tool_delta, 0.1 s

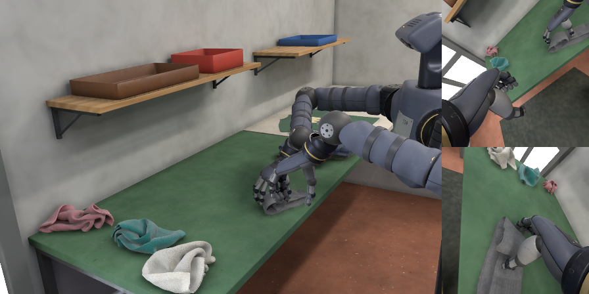R 145 620 1268, 0 100 0, -94 0 -33, 88, tips 15 -4 124, 21 98 125, 4 98 125, -13 98 122, -27 97 106. L 158 453 932, 0 100 0, 77 0 -64, 52, tips 15 -13 124, 21 -80 125, 4 -80 125, -13 -81 122, -27 -83 109. Base. Camera 647, -2 32 95, 100 5 0

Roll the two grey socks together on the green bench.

R500500504t500500500i500500500m500500500r500500500l500501500 L500500500500500500501t500500500i500500500m500501500r500500500l500500500 B500500500
